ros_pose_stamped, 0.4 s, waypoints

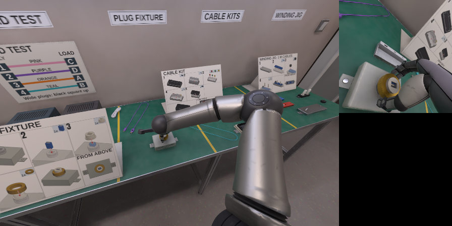R 506 -215 859, 0 0 -100, 81 -59 0, 52, tips 13 7 105, 20 71 106, 5 71 105, -8 34 56. Base. Camera 125 -42 1357, 67 -37 -64, -48 -88 0
pose: {position: {x: 0.5063, y: -0.2150, z: 0.8590}, orientation: {x: -0.892, y: -0.452, z: 0.001, w: 0.002}}
gripper: {position: 0.0516}
thumb: {thumb_x: 0.0127, thumb_y: 0.0069, thumb_z: 0.1046}
index: {index_x: 0.0203, index_y: 0.0712, index_z: 0.1055}
middle: {middle_x: 0.0051, middle_y: 0.0710, middle_z: 0.1052}
ring: {ring_x: -0.0081, ring_y: 0.0337, ring_z: 0.0556}
base: {forward: 0.0000, left: 0.0000, turn_left: 0.000}

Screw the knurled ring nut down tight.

pose: {position: {x: 0.5052, y: -0.2145, z: 0.8592}, orientation: {x: -0.620, y: -0.784, z: 0.000, w: 0.002}}
thumb: {thumb_x: 0.0130, thumb_y: 0.0068, thumb_z: 0.1046}
index: {index_x: 0.0203, index_y: 0.0706, index_z: 0.1055}
middle: {middle_x: 0.0051, middle_y: 0.0713, middle_z: 0.1053}
ring: {ring_x: -0.0081, ring_y: 0.0338, ring_z: 0.0550}
base: {forward: 0.0002, left: 0.0000, turn_left: 0.000}
